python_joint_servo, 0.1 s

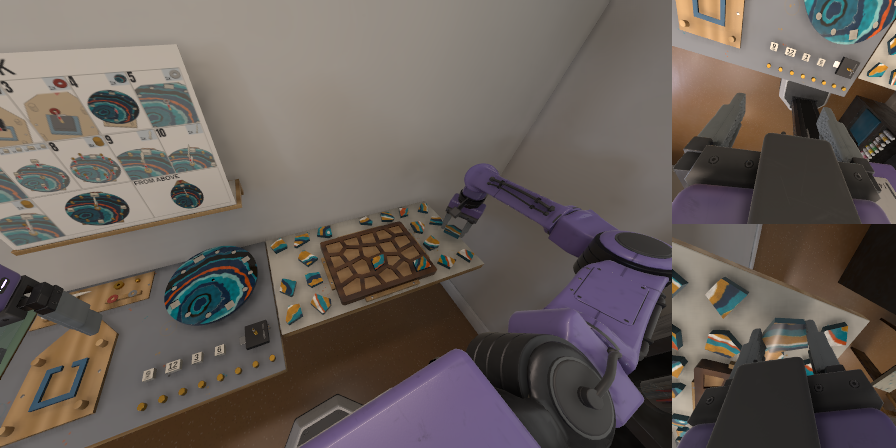R joints 111 89 57 78 -59 -94 81, 420 -631 54, 0 0 -100, -90 -43 0, 53. L joints 156 68 53 121 -14 -125 93, 373 276 312, 0 0 -100, 0 -100 0, 94. Torso joints 774. Base. Camera 122 -35 631, 62 -30 -72, -43 -90 0
right.servo_j([1.941, 1.552, 1.000, 1.356, -1.030, -1.644, 1.421])
right.gripper.move(0.053)
left.servo_j([2.730, 1.179, 0.917, 2.120, -0.243, -2.186, 1.622])
left.gripper.move(0.094)
torso.move(0.774)
base.move(0.000, 0.000, 0.000)

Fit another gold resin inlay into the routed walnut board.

right.servo_j([1.962, 1.548, 1.010, 1.446, -1.034, -1.679, 1.217])
right.gripper.move(0.044)
left.servo_j([2.729, 1.178, 0.917, 2.119, -0.243, -2.186, 1.621])
base.move(0.000, 0.000, 0.001)
